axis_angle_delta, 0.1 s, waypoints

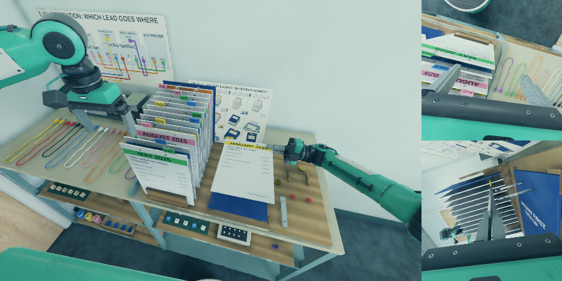R 692 -158 114, 9 100 -3, -11 -2 -99, 4. L 435 323 379, 0 0 -100, 0 100 0, 110. Base. Camera 137 13 678, 70 11 -70, 16 -99 0

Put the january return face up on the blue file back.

right position: 0.0 0.0 -0.2; rotation: 0.28 0.96 0.10 1.2; gripper: 0.0
left position: 0.0 0.1 0.0
base: 0.0 0.0 0.0
